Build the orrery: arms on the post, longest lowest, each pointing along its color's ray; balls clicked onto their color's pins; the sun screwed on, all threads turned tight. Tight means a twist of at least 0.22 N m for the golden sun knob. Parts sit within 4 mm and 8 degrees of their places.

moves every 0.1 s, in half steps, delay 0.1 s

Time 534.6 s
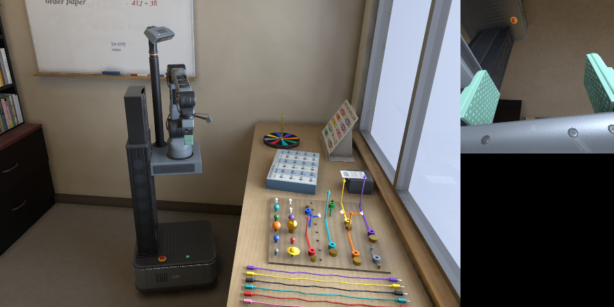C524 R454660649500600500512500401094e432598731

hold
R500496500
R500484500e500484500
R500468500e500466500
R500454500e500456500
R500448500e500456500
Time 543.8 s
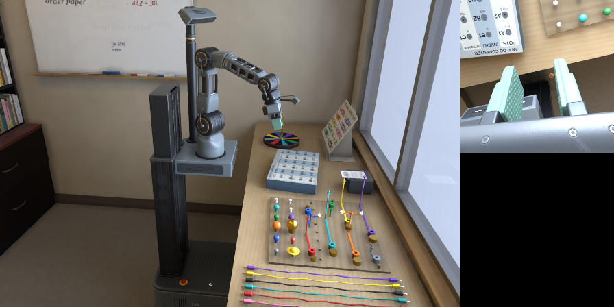C524 R559637630527596492480497402036e478570682

R636512487497502481500
R636512472497502481500
R634510460497504481500
R632510451496504483500
R628510447496504483500
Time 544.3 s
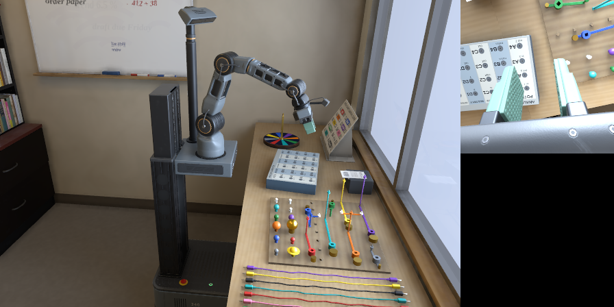C524 R595640626541591488477498403036e501575670

R627516445497504481500
R627526445497504481500
R621542448496504483500
R615558450496504483500
R600578454498502486500
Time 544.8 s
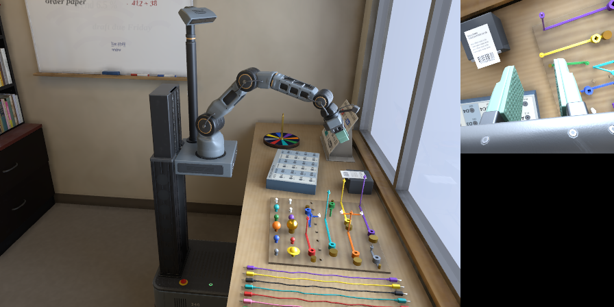C524 R628646612553583484473499404036e526592658

R584596460498502488500
R565612469498502491500
R550624479
R531618484499500496500
R518608490
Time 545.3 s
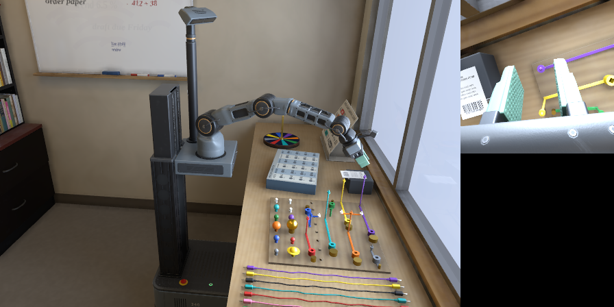C524 R649671604559579482471500404036e543620650

R505580493
R502554499
R499526498
hold
hold
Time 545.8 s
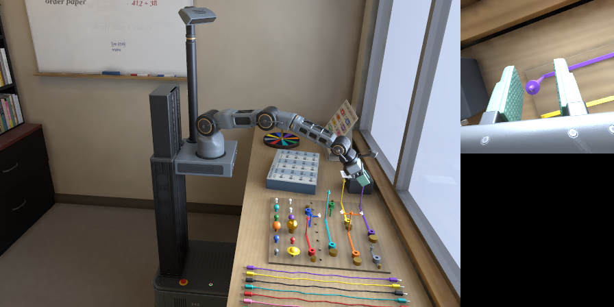C524 R651690603560578482472500404036e546632648

R500500500
R500504500500500500490
R501518502
R504532502
R504538502
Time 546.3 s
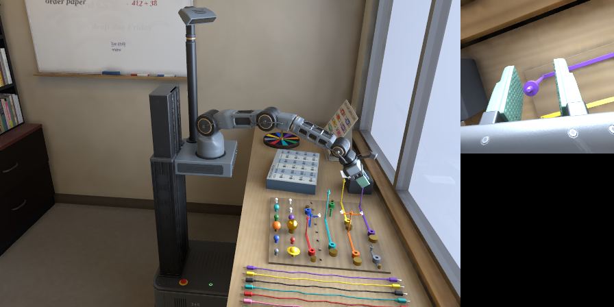C524 R651692603560578482471500404032e547632648

R501532502
R498518501
R500506500
hold
R500500500500500500474
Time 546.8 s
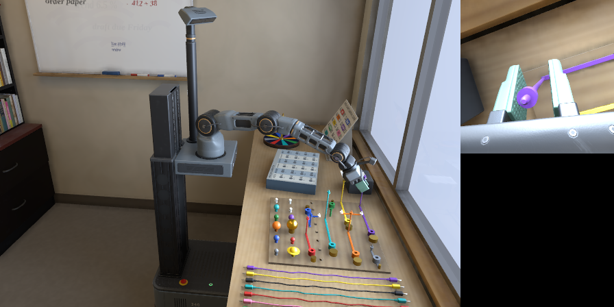C524 R651698603560578482471500404026e547637648

hold
hold
hold
hold
hold
hold
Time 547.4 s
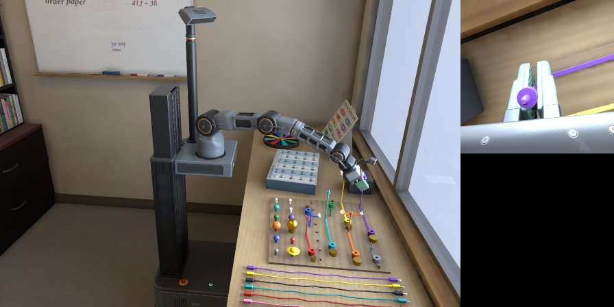C524 R651698603560578482471500404005e547637648

hold
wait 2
R500482500
R500460500
R500426500
R501404507496500501500
